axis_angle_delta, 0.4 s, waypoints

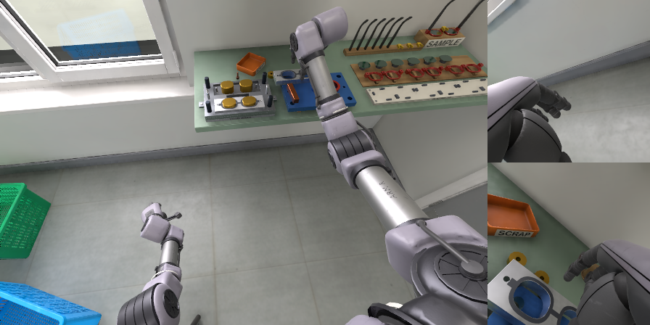R 609 -608 897, -1 -6 -100, 85 -52 3, 50, tips 15 2 125, 24 90 126, 5 43 74, -11 40 66, -27 38 60. L 617 80 479, 0 0 -100, -100 0 0, 96, tips 15 12 123, 26 -105 124, 5 -106 125, -16 -106 122, -40 -102 103. Base. Camera 212 -41 1384, 39 -31 -87, -62 -78 0

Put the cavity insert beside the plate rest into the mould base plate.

right position: 0.0 0.0 0.0; rotation: -0.87 -0.03 -0.50 0.1; gripper: 7.0; thumb: 0.0 -1.0 0.0; index: 0.1 1.2 0.0; middle: 0.0 2.6 4.2; ring: 0.0 0.1 -0.1; little: 0.0 0.0 0.0
left position: 0.0 0.0 0.0
base: 0.0 0.0 0.0
